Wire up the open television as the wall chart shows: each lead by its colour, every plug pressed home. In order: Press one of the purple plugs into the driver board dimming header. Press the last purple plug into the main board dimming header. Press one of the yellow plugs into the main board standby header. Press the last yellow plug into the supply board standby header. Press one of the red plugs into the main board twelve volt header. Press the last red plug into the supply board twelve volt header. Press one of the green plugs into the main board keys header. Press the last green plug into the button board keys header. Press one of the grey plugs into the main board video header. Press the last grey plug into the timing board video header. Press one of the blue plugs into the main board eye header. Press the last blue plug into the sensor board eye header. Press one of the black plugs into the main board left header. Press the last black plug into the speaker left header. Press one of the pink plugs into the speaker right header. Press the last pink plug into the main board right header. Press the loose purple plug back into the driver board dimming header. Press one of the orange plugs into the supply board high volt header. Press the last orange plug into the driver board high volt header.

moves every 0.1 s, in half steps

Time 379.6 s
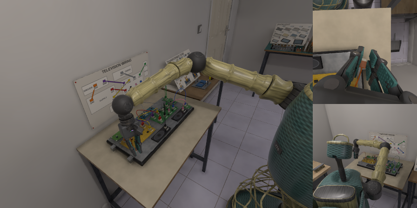C534 R464639377509599486417499444017e550577464

R434388612528482518500
R432400618522482514500
R430420618516482511500
R431452620509482505500
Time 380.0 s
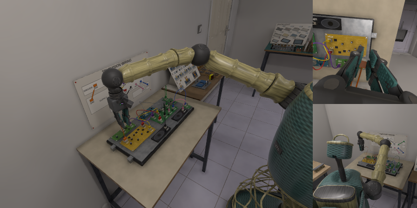C534 R450619402501600499426500433017e553566463

R431480620503482503500
R430506618501482502500
R434526614503482501500
R444552597503484501500
